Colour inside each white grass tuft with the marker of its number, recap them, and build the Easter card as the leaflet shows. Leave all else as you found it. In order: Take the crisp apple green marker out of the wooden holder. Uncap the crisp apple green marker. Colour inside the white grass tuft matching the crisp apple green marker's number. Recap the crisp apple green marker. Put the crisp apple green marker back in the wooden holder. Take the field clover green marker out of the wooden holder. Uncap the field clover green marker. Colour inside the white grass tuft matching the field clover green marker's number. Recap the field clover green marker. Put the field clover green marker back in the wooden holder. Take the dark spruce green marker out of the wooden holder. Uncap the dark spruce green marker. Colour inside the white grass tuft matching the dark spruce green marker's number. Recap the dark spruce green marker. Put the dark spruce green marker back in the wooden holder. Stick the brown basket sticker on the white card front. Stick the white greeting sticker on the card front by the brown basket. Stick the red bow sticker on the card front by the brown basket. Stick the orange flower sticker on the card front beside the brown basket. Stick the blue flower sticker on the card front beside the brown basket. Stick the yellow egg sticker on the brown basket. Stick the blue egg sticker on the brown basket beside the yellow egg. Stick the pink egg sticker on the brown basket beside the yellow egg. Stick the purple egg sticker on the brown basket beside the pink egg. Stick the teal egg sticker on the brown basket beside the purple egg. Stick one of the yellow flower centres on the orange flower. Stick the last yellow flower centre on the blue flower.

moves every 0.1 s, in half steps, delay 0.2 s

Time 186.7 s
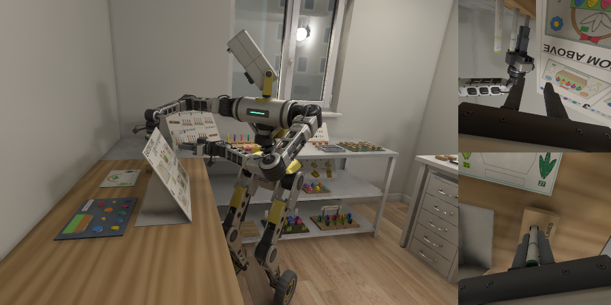C517 R403604563498600498442500581032e441539626 L444579536404500529471496404037e542577463

R500460500 L539480412471516508500
R500442500 L542478408469516508504
R500428500 L544476407467514506500
R500422500500502500500 L544474407464514505500
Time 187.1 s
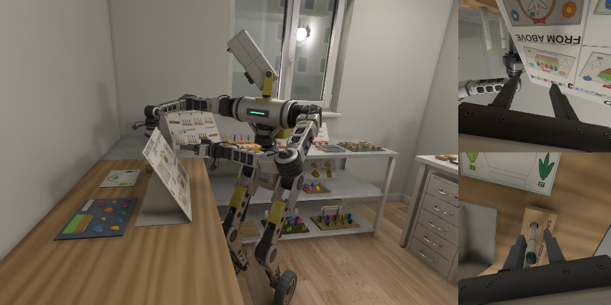C517 R403596563497600498442500581032e441538626 L452575517408502539462475411059e555566447

R498428502500508500500 L545476409464514501500
R497440504500514498514 L545474411466512499500
R495456509497524496500 L547474415465512497500
R494470513495532495524 L548474417465512495500
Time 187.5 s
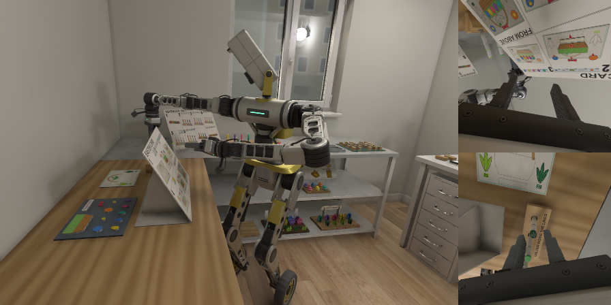C517 R402581564498600498446501584046e441538626 L462570498412512547454452425059e572551437

R492478513495536495500 L548474419465512493500
R492482513497536494500 L548472421464512491500
R492484513497536494500 L551472425466512486500
R492486513495536495500 L553472430468512484500
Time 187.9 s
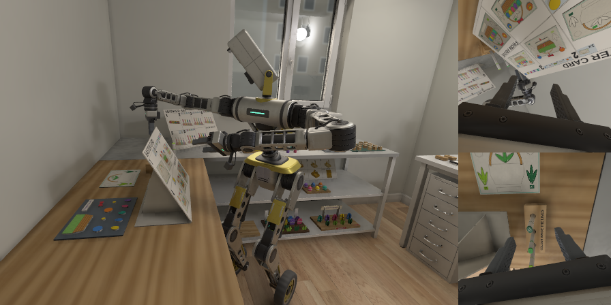C517 R401575567501600495470505595070e441538626 L473564480418529549445437445059e587537434

R492486513495536495500 L556470436467514482500
R492486513495538495500 L559470440469514482500
R492486513495538495500 L559472444469514482500e532458512
R490488513495536495500e504506501 L560474450471516480500
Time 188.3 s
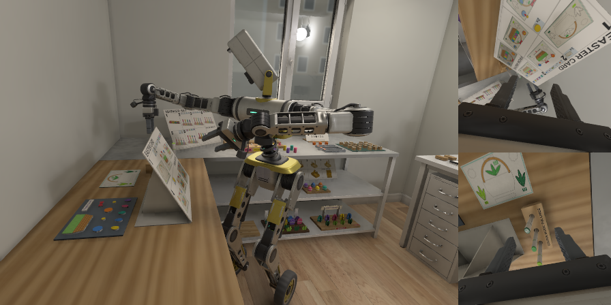C517 R399572569503600491497509600070e442538627 L485557465427550547433434466059e597527436

R490488513497536494500e504506501 L561474458473518479500
R492490513497536494500e504504503 L563476461473518479500
R492490513497536496500e506504503 L564478467471520482500
R490492513496536497500 L563482472471522482500
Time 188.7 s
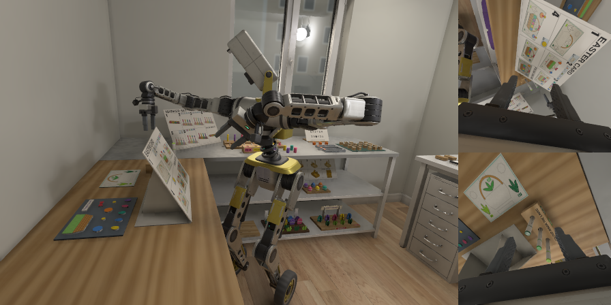C517 R397569572504599487525512596070e443539628 L499552455441569542421440489059e603519439

R490492513495536495500 L562484478472522484500
R492492513495536495500 L562486480472522486500
R492492513495536495500 L562488484472522488500
R490492513495536495500 L559490486470522488500
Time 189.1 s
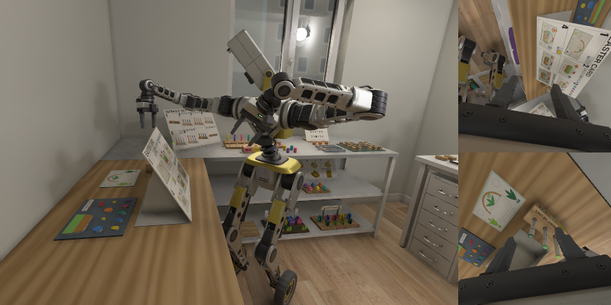C517 R395568575503598483551513585070e444539629 L512548450456583534415450514059e607516441

R490492513497536494500 L557494488470522490500
R490492513497536494500 L555496491471522492500e528492514
R490494513496538497500 L553498489469522492500
R490494513496538497500 L551498491469522492500
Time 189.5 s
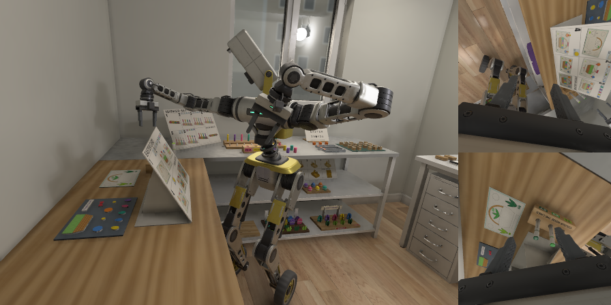C517 R393566578502598479572513568070e445540630 L525546447467592520416462538059e612514443

R490494513495536495500 L550500493469522494500
R490494513497536494500 L547500492467520496500
R490494513497536494500 L545500492467520496500
R490494513495536495500 L544502494467520496500
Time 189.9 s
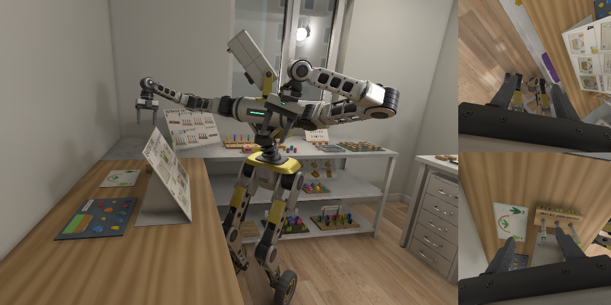C517 R391565581499597476589512544070e446540631 L536546445473596502422477559059e619516446

R490494513496536497500 L540504495469518496500
R492494513497536496500e504510501 L536502495471516496500
R490492513497536494500 L528502496477512497500
R490492513495536495500 L518500498486508498500
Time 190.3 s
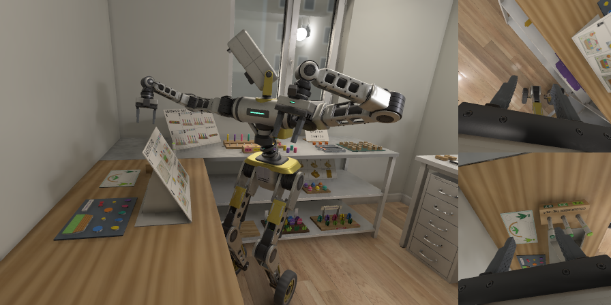C517 R389563584496596474598509518070e447541632 L545547444474595483431494572059e627519449

R490494515495536495500 L510500499494504499500
R490494515495536495500
R488492514496536497500
R490492513496536497500
